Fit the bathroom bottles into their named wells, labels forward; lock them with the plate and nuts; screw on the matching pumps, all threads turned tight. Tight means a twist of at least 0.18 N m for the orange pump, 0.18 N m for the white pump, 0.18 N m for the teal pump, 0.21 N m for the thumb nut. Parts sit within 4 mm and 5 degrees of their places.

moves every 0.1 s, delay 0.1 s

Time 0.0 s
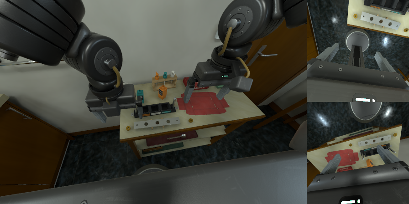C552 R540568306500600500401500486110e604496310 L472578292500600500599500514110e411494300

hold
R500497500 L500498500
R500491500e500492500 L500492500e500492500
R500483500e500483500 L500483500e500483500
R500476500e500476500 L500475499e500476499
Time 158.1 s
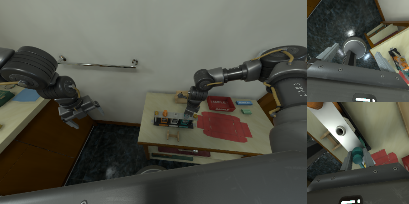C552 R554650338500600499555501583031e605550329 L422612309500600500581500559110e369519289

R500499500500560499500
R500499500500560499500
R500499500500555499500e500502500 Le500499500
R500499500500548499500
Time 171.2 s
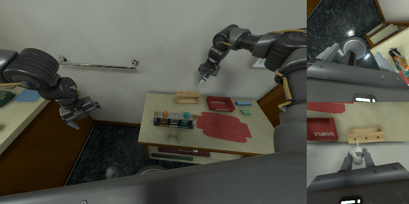C552 R583619392498599512402500478031e605537328 L422613309500600500581500559110e370520290

R485499484500453500500e504490495
R484499484500453500500
R485500484500452500500
R486500484499452500500
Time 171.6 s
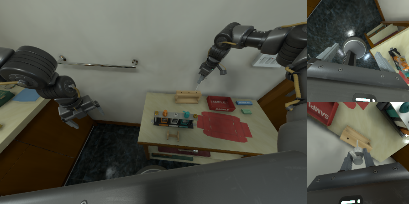C552 R577616386491599508435501424031e607531326 L422612309500600500581500559110e370519289

R486500484499452500500
R486500484500452500500
R486500484500453500500
R487500483500453500500
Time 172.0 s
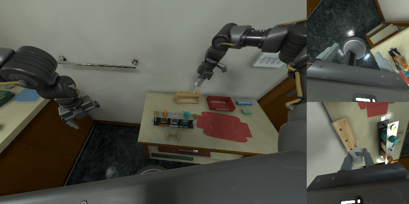C552 R571617380488599501495500400031e606529326 L422612309500600500581500559110e369519289

R487499484500453500500
R487499483500452500500e491497504
R487500484499452500500e491499504
R487501484499453500500
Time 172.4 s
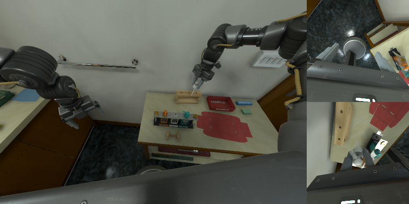C552 R566616373490599494556500417031e602526327 L422612309500600500581500559110e370519289

R487500485499452500500
R488499484500452500500
R488499484500452501500e490495503
R488499484500452501500
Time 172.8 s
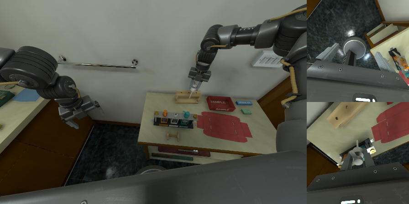C552 R561617367497599488595499468031e597523328 L422612309500600500581500559110e370519289

R488500485499452500500
R488500486500452500500
R487500486500453500500e490496502
R487500486500453500500e492498502
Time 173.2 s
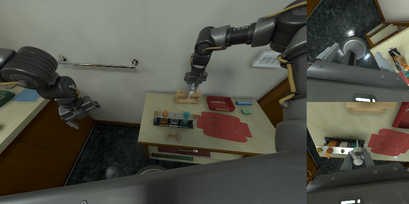C552 R557617361504599488595500532031e593521329 L422612309500600500581500559110e369519289

R488500485499452500500e490494501
R488500486499452500500
R487499486500452501500
R487500486500453501500
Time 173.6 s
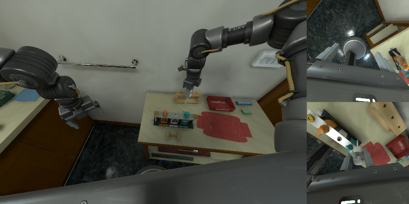C552 R552617356510599493556500583031e589518329 L422612309500600500581500559110e369519289

R487500487500453500500e496499501
R487500487499452500500e494501502
R487500487499453500500
R486500487500452500500
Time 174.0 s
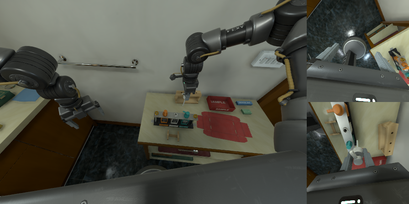C552 R547617350513599500495500600031e587517330 L422612309500600500581500559110e370519289

R485500486500453500500
R485500486500453500500
R485501486499453500500
R486504486499453500500e495497500
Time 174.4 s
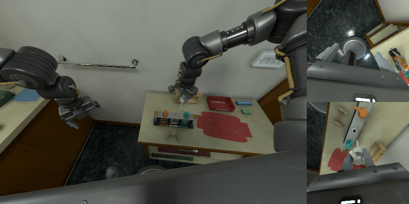C552 R541617345510599508436500577031e584515329 L422612309500600500581500559110e370519289

R487508487499457500500e495499501
R491514491500471500500
R496517496500486500500
R500512499
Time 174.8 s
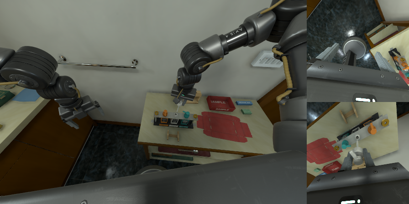C552 R536620340505599511405501531031e582515330 L422612309500600500581500559110e370519289

hold
hold
R500500499
hold
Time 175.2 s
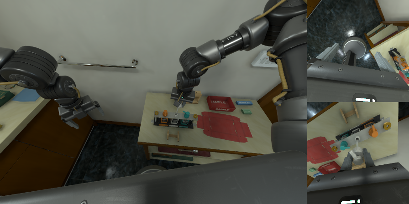C552 R536623340504599512404501528031e582517331 L422612309500600500581500559110e369519289

R500503500
R500509501499500501500
R500520501
R500532500
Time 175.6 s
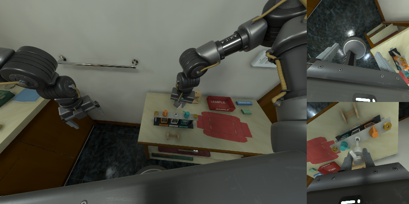C552 R536624340504599511404501528031e582519332 L422612309500600500581500559110e370519289

R500540499e499541512
R500543500e500545511
R501536500500500500500
R501526500
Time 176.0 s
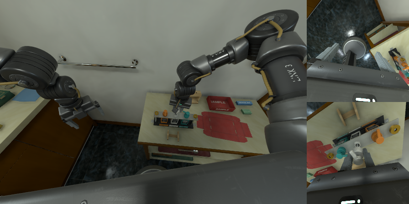C552 R536639340504599510404501528031e582533336 L422612309500600500581500559110e370519289

R500516500
R499511499
R499510499
R500509500
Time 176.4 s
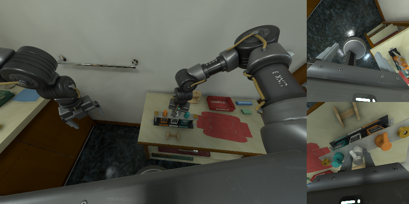C552 R536647340504599510404501528031e581540337 L422612309500600500581500559110e370519289

R501507501
hold
hold
hold
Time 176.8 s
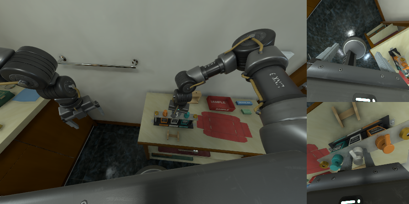C552 R536649340503599510404500528031e581542337 L422612309500600500581500559110e370519289

hold
R500502500500511500500
R500502500500524500500
R500502499500542500500
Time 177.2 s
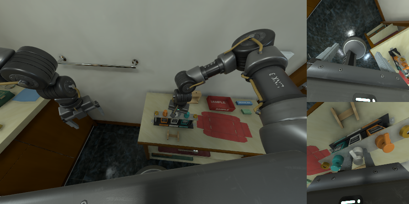C552 R536649340504599510407500536031e581542337 L422612309500600500581500559110e370519289

R500502499500555500500
R500502499500563500500e493506502
R500502499500564500500
R500502499500564500500
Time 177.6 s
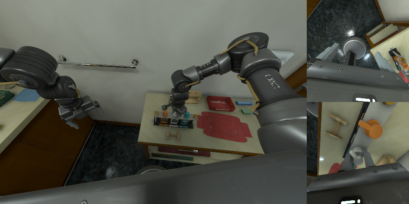C552 R536649340510599505455500589031e578544338 L422612309500600500581500559110e370519289

R500502499500565500500
R500502499500565500500
R499502499500565500500
R499502499500565501500e515510498
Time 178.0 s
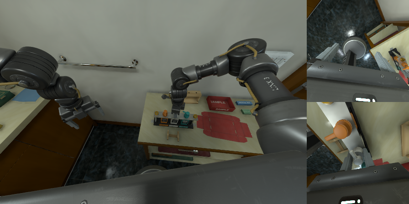C552 R536650340510599495539500592031e580548338 L422613309500600500581500559110e370519289

R499502499500565501500
R499502499500566500500
R498501500500566500500
R499501500500565501500
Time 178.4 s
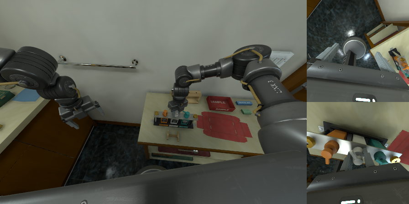C552 R536650340503599490596500529031e585552337 L422612309500600500581500559110e370519289

R499501500500565501500
R498501500500565500500e519510493
R498501500500565500500
R499501501500565500500
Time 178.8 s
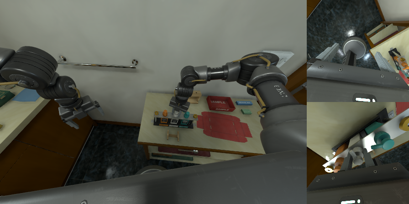C552 R536649340494599491584500445031e593557334 L422612309500600500581500559110e369519289

R499501501501564500500
R499501501501565500500e510509495
R499501501500565500500
R499501501500565500500e501505499
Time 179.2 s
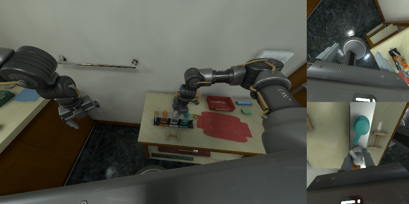C552 R536650340489599499512501401031e599561332 L422612309500600500581500559110e369519289

R500501501501565500500e497497502
R500501501500565500500e490491505
R500501501500562500500e486487507
R500501501500551500500
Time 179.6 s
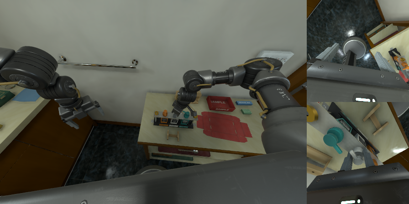C552 R536650340493599508431500427031e598561332 L422612309500600500581500559110e369519289

R500501501500537500500
R500501500500520500500
hold
hold
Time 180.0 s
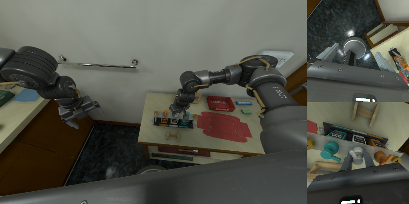C552 R536650340497599510407501464031e594559334 L422612309500600500581500559110e370519289

hold
R500501500500500500510
R500501500500500500509
hold
hold
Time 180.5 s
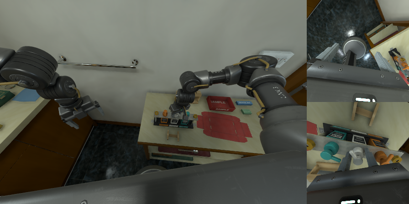C552 R536650340497599510406501465041e594559334 L422612309500600500581500559110e370519289

R500496500
R500489500
R500485500500493500500e501487500
R500488500500482500500e503488499
